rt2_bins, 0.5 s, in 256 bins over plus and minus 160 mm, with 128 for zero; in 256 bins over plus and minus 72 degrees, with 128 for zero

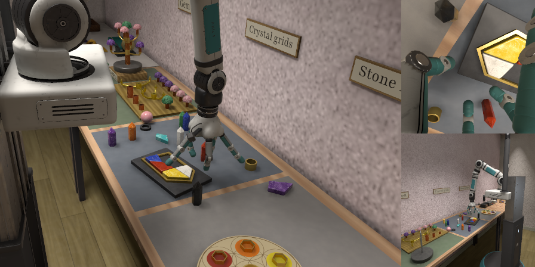R 439 136 893, 0 0 -100, 13 99 0, 70, tips 0 -43 147, 110 -36 132, 25 35 147, -25 35 147, -109 -35 133. Base. Camera 104 -775 1480, 29 84 -46, 95 -30 6

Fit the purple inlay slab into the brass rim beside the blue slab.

0 213 96 128 128 128 158 142 128 128 128 128 128 128 128 128 128 128 128 128 129 128 129 128 128 128
